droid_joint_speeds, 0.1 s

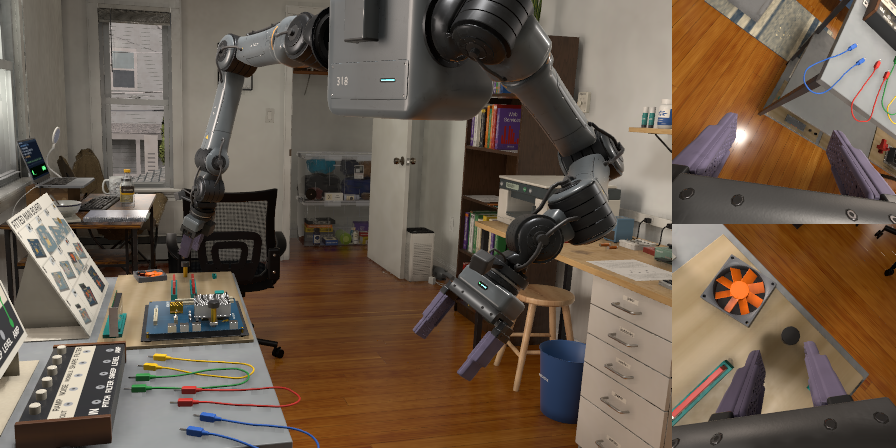R joints 15 93 -94 90 -6 -25 -36, 119 -732 102, 7 -46 -88, -83 -52 20, 42. L joints -53 3 38 128 -62 -23 -137, 192 330 171, 53 -28 -80, -8 -96 28, 94. Torso joints 613. Camera 858 932 517, -60 -78 -18, -80 60 3

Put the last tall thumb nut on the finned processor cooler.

[-0.02, -0.01, -0.01, -0.11, 0.02, 0.08, -0.13, 0.55, 0.00, -0.01, -0.01, 0.00, 0.00, 0.00, -0.01, 0.00, 0.000]
